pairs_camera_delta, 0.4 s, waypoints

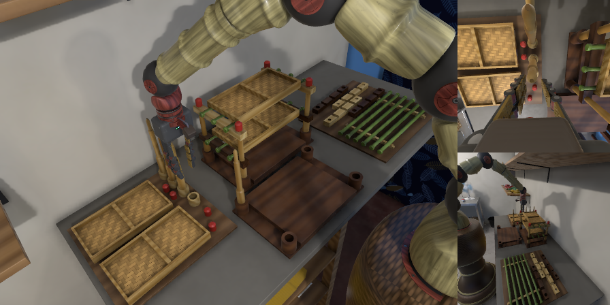R -126 36 954, 10 74 67, 74 -50 45, 36. Base. Camera 811, -10 -74 -67

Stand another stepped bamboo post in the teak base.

position x=-31 y=-18 z=+31 grip=-9 | base forward=+0 left=+0 turn_left=+0.0
